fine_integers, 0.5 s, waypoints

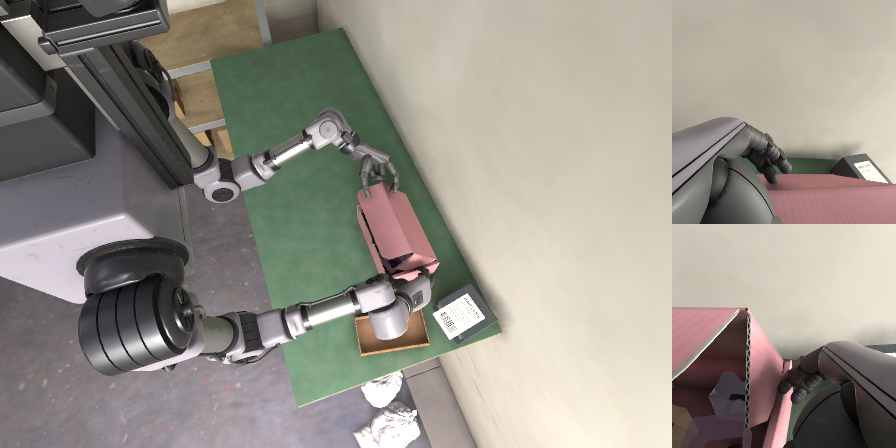R 501 -127 95, 4 61 -79, 100 -9 -2, 71, tips 17 3 124, 24 89 125, 5 89 125, -11 40 66, -27 37 59. L 498 88 208, -9 -82 -56, -99 -1 17, 60, tips 15 -10 124, 24 -84 125, 5 -84 125, -11 -40 66, -27 -38 59. Base. Camera 255 -382 1057, 10 43 -90, 96 -29 -3
50069,-12701,9543,-19371,-17475,-6407,7109,1728,313,12440,2437,8933,12525,500,8910,12531,-1129,3987,6585,-2700,3742,5939,49786,8757,20813,16719,-15171,6988,5964,1467,-964,12443,2389,-8434,12545,500,-8422,12534,-1127,-3969,6582,-2713,-3804,5950,0,0,0

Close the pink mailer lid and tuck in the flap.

49869,-12487,8699,-19382,-17477,-6407,6852,1304,537,12424,2435,8857,12525,500,8927,12533,-1135,3987,6595,-2716,3736,5916,49179,8930,19103,16319,-16868,9282,5915,1421,-974,12445,2344,-8459,12544,500,-8394,12534,-1139,-4012,6540,-2716,-3803,5913,-1,-5,2
